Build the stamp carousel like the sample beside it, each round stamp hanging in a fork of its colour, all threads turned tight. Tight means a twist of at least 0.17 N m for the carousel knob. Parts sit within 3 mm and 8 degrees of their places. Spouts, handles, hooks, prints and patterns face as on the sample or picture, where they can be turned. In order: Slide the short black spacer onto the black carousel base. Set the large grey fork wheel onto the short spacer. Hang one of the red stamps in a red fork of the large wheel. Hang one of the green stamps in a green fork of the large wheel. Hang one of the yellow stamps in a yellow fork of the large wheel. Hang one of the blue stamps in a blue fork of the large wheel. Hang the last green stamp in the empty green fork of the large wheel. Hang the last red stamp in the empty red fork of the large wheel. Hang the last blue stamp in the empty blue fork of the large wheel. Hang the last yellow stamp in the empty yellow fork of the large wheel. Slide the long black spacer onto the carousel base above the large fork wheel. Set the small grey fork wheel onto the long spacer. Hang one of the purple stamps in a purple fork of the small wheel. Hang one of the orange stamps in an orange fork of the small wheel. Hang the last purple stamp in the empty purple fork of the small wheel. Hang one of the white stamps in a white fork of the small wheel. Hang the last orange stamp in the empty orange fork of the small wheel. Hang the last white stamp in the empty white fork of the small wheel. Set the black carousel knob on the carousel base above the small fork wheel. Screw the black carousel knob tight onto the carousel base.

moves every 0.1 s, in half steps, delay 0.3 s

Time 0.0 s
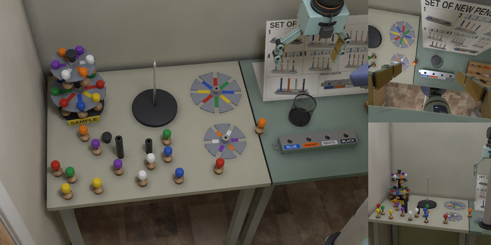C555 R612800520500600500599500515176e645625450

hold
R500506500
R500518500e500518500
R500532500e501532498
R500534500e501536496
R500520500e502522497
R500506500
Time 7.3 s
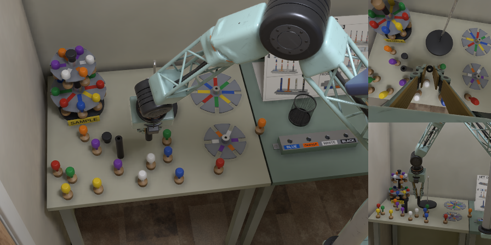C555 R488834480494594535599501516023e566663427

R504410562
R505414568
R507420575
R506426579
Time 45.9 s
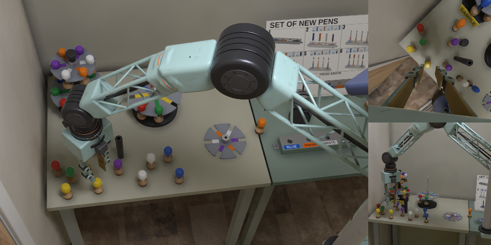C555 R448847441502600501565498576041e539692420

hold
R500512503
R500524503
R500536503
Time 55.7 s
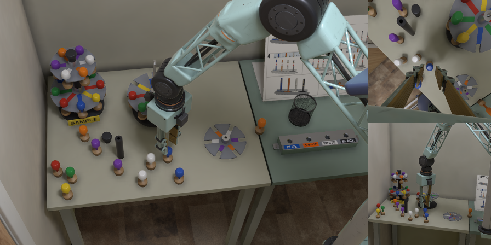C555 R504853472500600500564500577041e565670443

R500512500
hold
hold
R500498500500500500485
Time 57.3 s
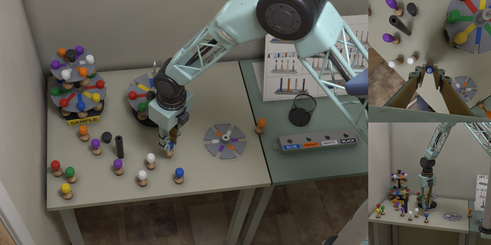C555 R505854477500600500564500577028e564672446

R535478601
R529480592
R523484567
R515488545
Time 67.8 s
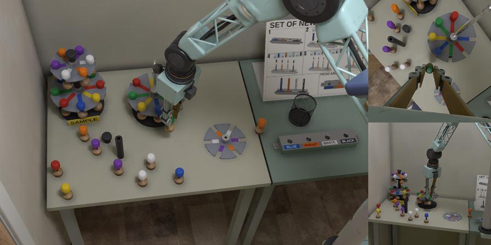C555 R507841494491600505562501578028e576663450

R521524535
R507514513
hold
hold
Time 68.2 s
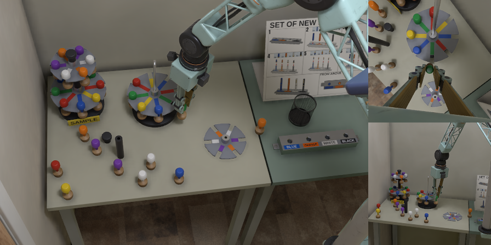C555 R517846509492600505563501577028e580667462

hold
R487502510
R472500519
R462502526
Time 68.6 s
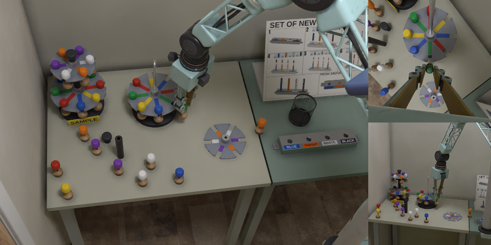C555 R517846510492600506563500577028e580667462

R463502521
R469502514502504501500
R476502504502508501500
R484500495502514501500
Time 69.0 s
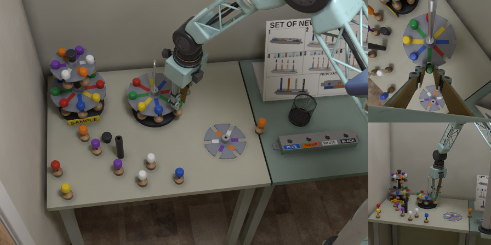C555 R511846513493600506563500577028e577670464

R486502489502516501500
R488502486502518501500
R488502486502518501500
R487502487499516502500
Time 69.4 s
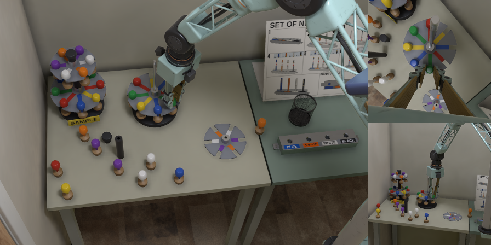C555 R506847514494600507570500572028e574672463

R486500486499516502500
R486500489499518502500
R484502488500518500500
R485502490500516500500
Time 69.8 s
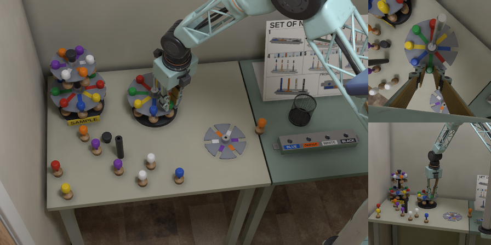C555 R504847511494599508577500564028e572673461

R483502489500516500500
R483500492500516500500
R482500491500518500500
R481500492499518502500
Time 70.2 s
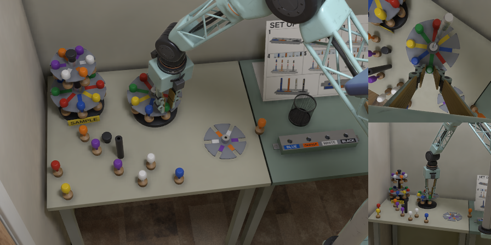C555 R501847509495599509585500553028e570674459

R482500494499516502500
R484502495500516500500
R485502496500516500500
R491504498
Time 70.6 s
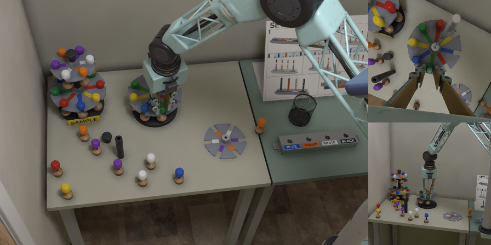C555 R497847507496600509591500541028e567675458

R500506500502506501513
hold
hold
hold
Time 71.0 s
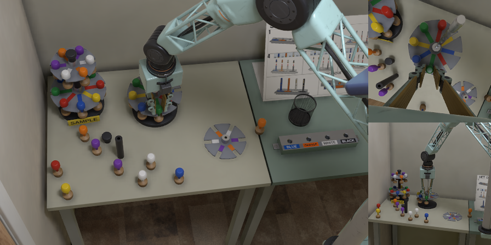C555 R495848507497600509594500534028e566677457

hold
hold
R500484500
R498468499500498500500
R494464495500492500500
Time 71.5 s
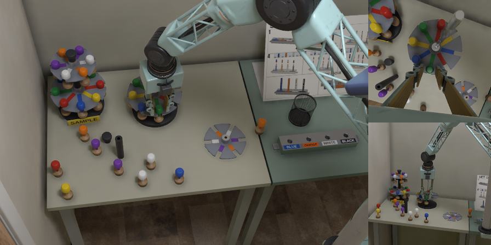C555 R495848507497599510594500533041e566676457

R483474489500486500500
R462484477500478500500
R442488464502470501500
R425496453503464502500
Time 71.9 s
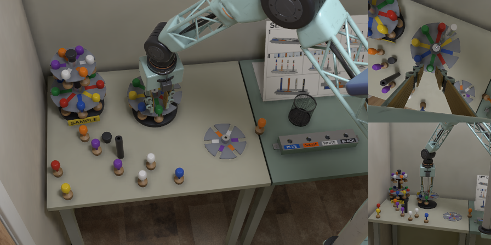C555 R494842505496599510593500538041e568673455

R417500447503462502500
R411502445503460502500
R409504444502460504500
R409508444502460504500
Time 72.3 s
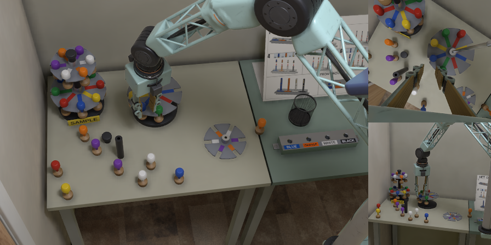C555 R480841497493599510581500559041e562676449

R409506444502460507500
R408508442502460507500
R409508444502460507500
R407508444499462507500
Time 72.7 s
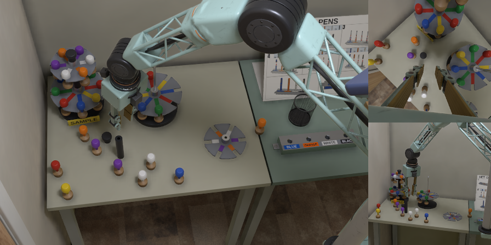C555 R461842485490599509561499579041e553682442

R408510445499462507500
R408508445499460507500
R409510444499460507500
R410512446499460507500
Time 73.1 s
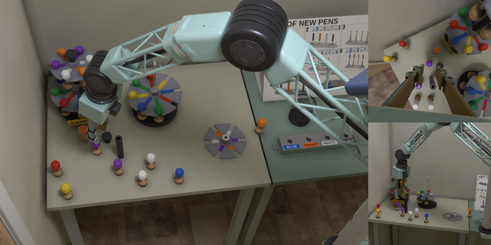C555 R444843475486599507540499592041e547688438

R413514449499462507500
R420516452498464509500
R433518459498468509500
R454518474499476507500
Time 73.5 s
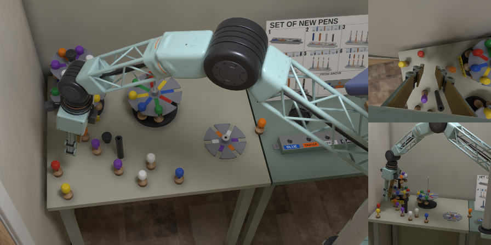C555 R423846462482598502509499600041e536702432

R474518487498484506500
R488510496498492506500
hold
hold
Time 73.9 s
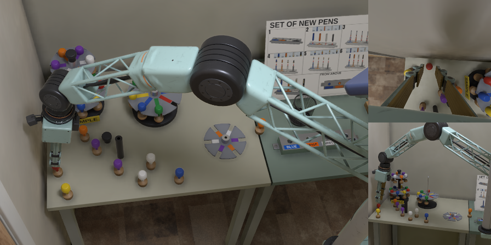C555 R414849456480598499491500600041e531709430

hold
hold
hold
R502510501
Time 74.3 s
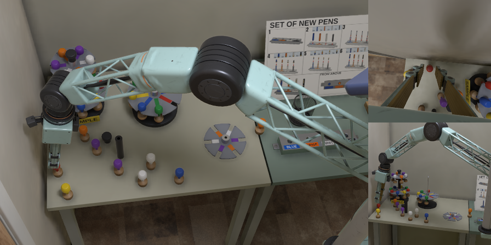C555 R413850455478598497489500599041e531710430

R502522501
R500536500
R500540500
R500534500
R500524500
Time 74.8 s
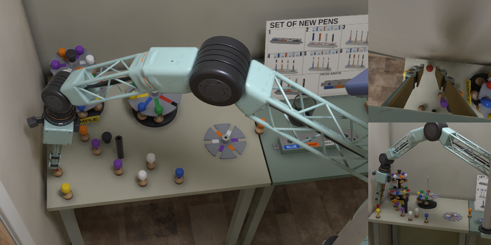C555 R413853456478598497489500599041e530712431

R500512500
hold
hold
R500500500500500500485
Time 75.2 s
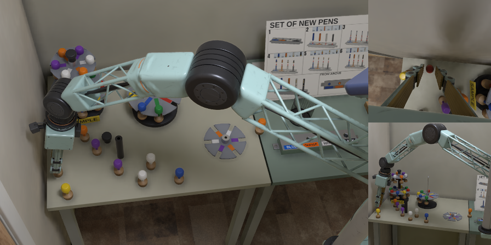C555 R413859456478598497489500599041e529715431

hold
hold
hold
hold
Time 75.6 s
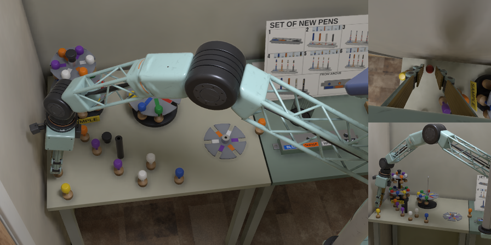C555 R413859456478598497489500599041e529715431

hold
R500496500
R500482500
R500462500500502500500
R506434499500508500500
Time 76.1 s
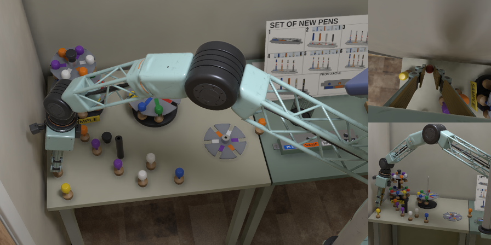C555 R413859456478598497489500599028e529715431

R514416501501514498500
R537408501501518498500
R559416503501522498500
R583436505498524499500
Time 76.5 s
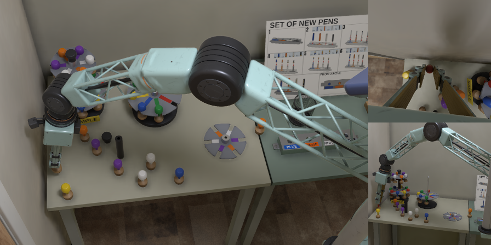C555 R414847456478597499494500600028e532707430

R598458509498522499500
R608484509500520497500
R612498510499518494500
R614508511499518494500
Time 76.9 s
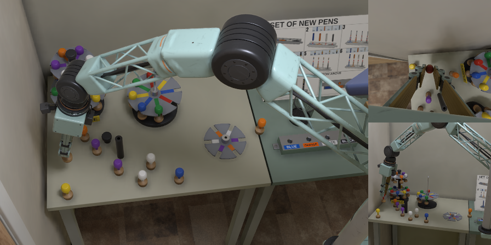C555 R429834457476597502510500599028e544687428

R612514517499518494500
R608516522499516494500
R606516530499516494500
R603518541499518494500
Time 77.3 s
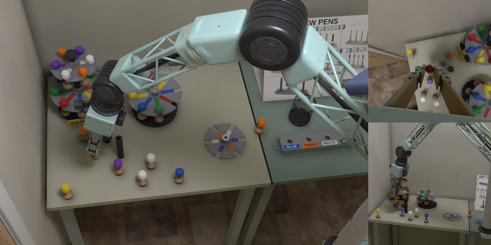C555 R450834459476597505522500598028e553676428

R600518548499518494500
R596518556499518494500
R593518563498518496500
R588516570500518497500
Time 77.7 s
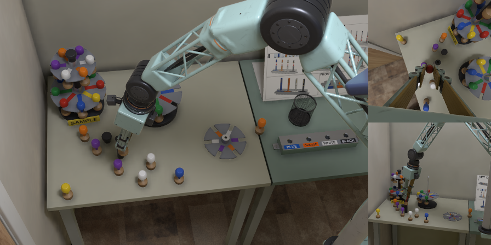C555 R471837465478597508534500594028e563667431

R584518574501518496500
R580516576501518496500
R576516581501516496500
R573516586501516496500
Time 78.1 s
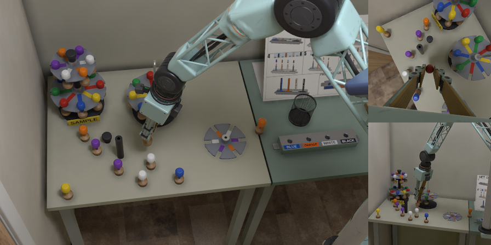C555 R490841478479597509545501589028e570663439

R571516584502516497500
R565514579501516498500
R558512572501514498500
R543508555502512497500
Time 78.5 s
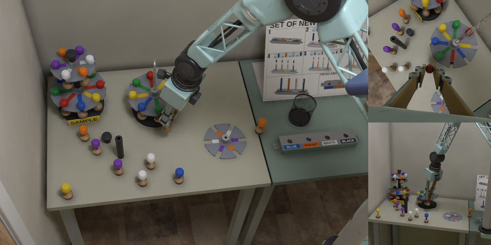C555 R506844495481598511555501583028e576663449

R530506536502508497500
R515502517
hold
R500500500
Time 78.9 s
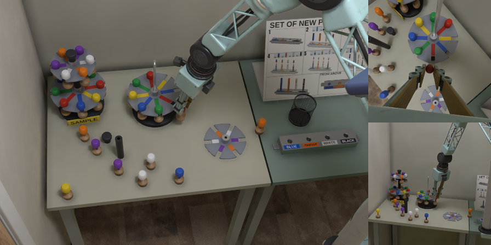C555 R517846508482598513563501577028e582664460

hold
R498500503
R485500509
R472500519
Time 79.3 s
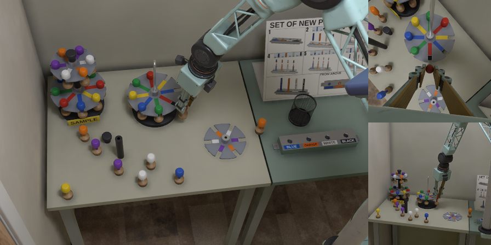C555 R518846509483598514563500577028e582664460

R463502524
R464502523
R468502515502504501500
R476500504502508501500
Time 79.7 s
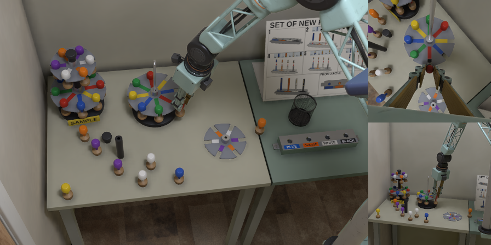C555 R513846512484598514563500577028e580666461

R485500493502512501500
R486500489502516501500
R486502486502518501500
R486502486502518501500
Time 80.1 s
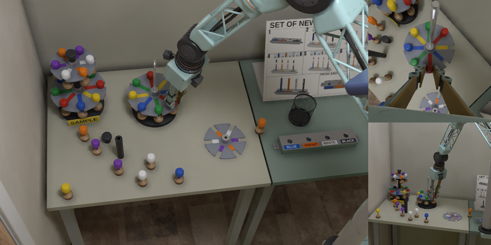C555 R508847514484598514566500575028e578668461

R486502486500518500500
R486500486499516502500
R486502489499516502500
R487502487499518502500
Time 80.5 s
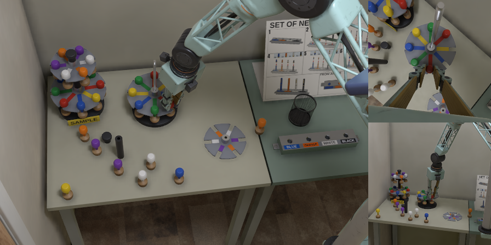C555 R505847511486598517575499566028e575669458

R484502488500518500500
R483500489500516500500
R482500491500516500500
R481500492499516502500
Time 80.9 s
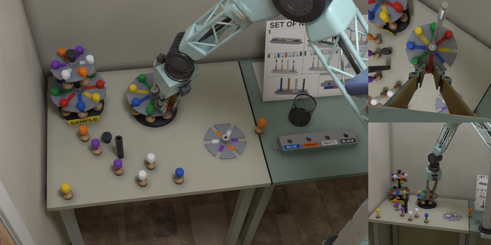C555 R502847509488598518584500554028e572670455

R481500492499516502500
R482500494502518501500
R482502494502518501500
R482502494500516500500
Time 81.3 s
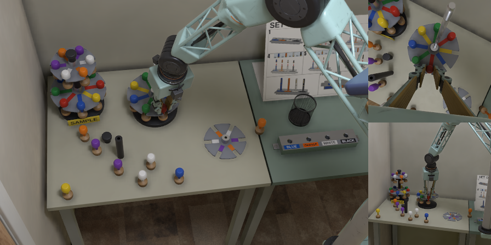C555 R498847507490598519590500544028e569671454

R491504498499510502500
R498506499500504500513
hold
R500502500
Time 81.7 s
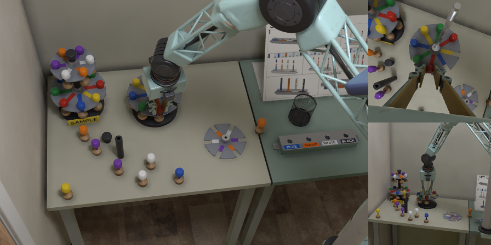C555 R495847506493598521594500534028e566673452

hold
hold
hold
hold
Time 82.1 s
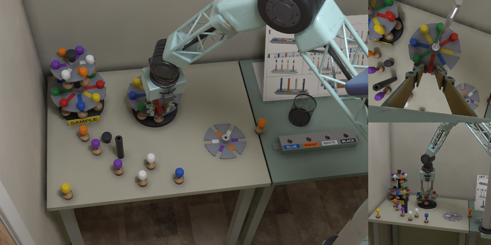C555 R495848506493598521594500533041e566674452

R500486500
R501472498
R503470492499498502500
R506484482497494500500
R514496463494488498500
